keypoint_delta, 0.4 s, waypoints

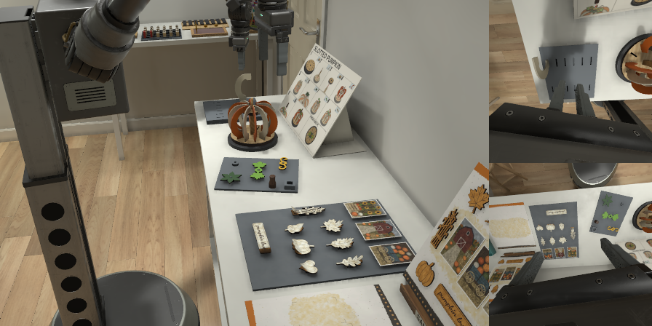R 54 341 1092, 0 100 0, -29 0 96, 110. L -25 590 1853, 0 100 0, -14 0 -99, 20. Base. Camera 783, -1 48 88, 100 2 0

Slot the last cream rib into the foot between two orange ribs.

R500500501501501499501501499 L500530578511499502488499502 B500500500
